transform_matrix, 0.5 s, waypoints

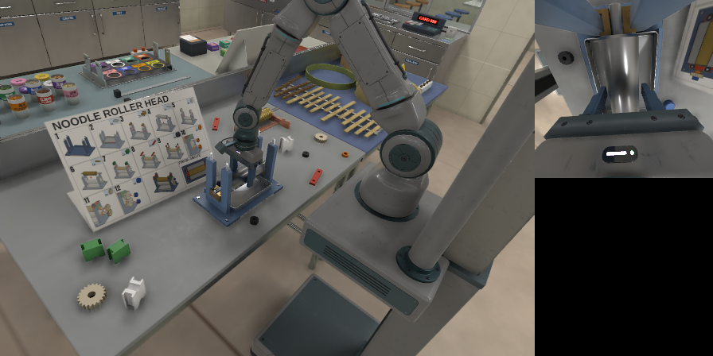R 458 111 69, 0 0 -100, 100 -2 0, 62. Base. Camera -50 713 717, 44 -64 -63, -76 -64 12
matrix: 0.021 1.000 -0.004 0.458 1.000 -0.021 0.005 0.111 0.005 -0.004 -1.000 0.069; gripper: 0.062
base: 0.000 0.000 0.000

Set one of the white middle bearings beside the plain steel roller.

matrix: 0.014 1.000 0.003 0.479 1.000 -0.014 -0.002 0.096 -0.002 0.003 -1.000 0.129; gripper: 0.058
base: 0.001 0.000 -0.001
